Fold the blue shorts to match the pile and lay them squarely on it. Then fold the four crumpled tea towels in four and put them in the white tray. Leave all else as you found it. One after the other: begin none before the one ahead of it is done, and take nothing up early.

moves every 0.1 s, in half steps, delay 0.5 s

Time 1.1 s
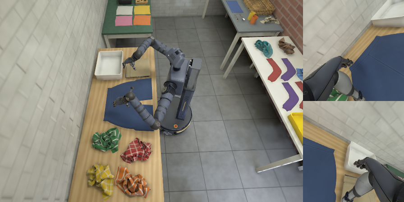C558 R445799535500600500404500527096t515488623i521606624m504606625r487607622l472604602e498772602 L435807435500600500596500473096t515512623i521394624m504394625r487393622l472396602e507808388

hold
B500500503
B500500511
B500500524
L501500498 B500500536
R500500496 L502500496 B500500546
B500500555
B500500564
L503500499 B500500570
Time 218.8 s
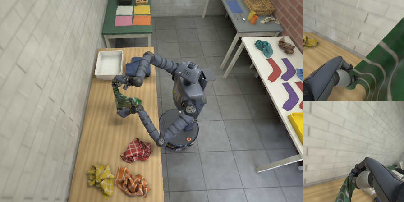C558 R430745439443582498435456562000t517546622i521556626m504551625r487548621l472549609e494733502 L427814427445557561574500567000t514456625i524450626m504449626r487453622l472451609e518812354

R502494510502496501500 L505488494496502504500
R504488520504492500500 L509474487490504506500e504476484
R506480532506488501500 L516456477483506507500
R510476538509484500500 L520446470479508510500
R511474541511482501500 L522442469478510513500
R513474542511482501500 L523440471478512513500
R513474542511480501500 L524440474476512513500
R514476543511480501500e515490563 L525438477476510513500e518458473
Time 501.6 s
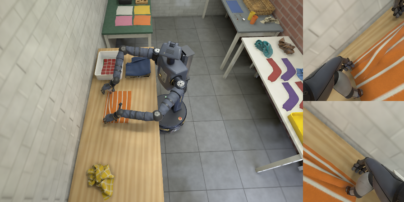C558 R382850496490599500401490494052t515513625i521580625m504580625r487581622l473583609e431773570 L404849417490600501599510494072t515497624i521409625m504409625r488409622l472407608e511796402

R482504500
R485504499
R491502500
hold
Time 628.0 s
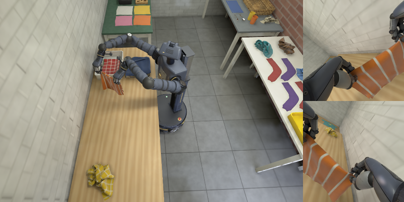C558 R379787522494598479451479416000t516544622i523558626m503557624r487552621l472554609e448762608 L420787491481598489568521570000t516456622i520441625m504443625r488447622l472445609e490740445

B500500431
B500500438
B500500446
R499500497 L502498496 B500500455
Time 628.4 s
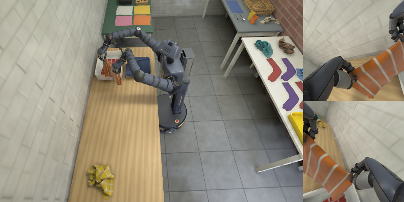C558 R384787564490597480432479430000t516544622i523558626m503557624r487552621l472554609e471762630 L416787524479598494583521552000t516456622i520441625m504443625r488447622l472445609e473740463

B500500465
R500500496m501493497 L500500496 B500500476
B500500488
R498500495 L498500495500498500500
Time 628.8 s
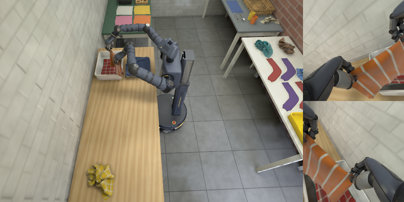C558 R396787598486597483419478445000t515544622i523558626m503558624r487552621l472554609e492762644 L419787552478598498592521534000t517456622i520441625m504443625r488447622l472445609e463740479

R497498496501498498500
L499500497500500500500
R500500500500500500500
hold
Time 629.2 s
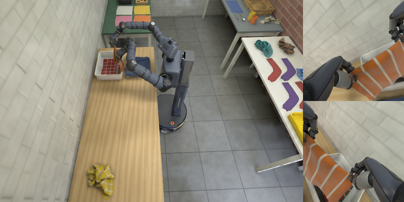C558 R401787607485597484416478450000t515544622i523558626m504557625r487552621l472554609e502762649 L421787560478598500594521528000t517456622i520441625m504443625r488447622l472445609e460740486

hold
hold
hold
hold
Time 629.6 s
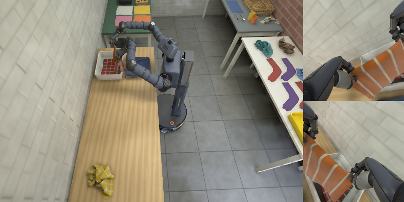C558 R400787606485598484416479450000t515544622i523558626m504557625r487552621l472554609e501762648 L421787559478598499593521529000t517456622i520441625m504443625r488447622l472445609e460740486

hold
hold
R496500504499502502500 L492500503499502502500
R489500508499504502500 L482500505499504502500
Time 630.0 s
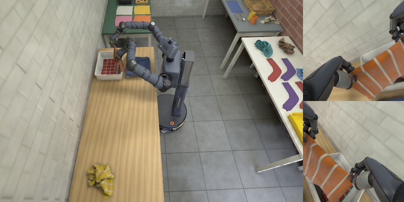C558 R400787606485598484416479450000t515544622i523558626m504557625r487552621l472554609e501762648 L421787559478598499593521529000t517456622i520441625m504443625r488447622l472445609e460740486

R480500513498506504500 L469500509498506504500
R475500514500508504500 L460500509499508506500
R474500516499510506500 L457500510499508506500
R474498516499510506500 L457498510500508504500
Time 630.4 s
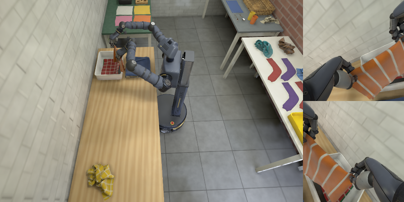C558 R400787607485597484416478450000t515544622i523558626m504557625r487552621l472554609e501762648 L420787559478597499593522528000t517456622i520441625m504443625r488447622l472445609e460740486

R474498516499510506500 L459498511499510506500
R473498513499510506500 L457500510499510506500
R471500513499510506500 L456500507499508506500e498506504
R472500511499510506500 L457500505499508506500
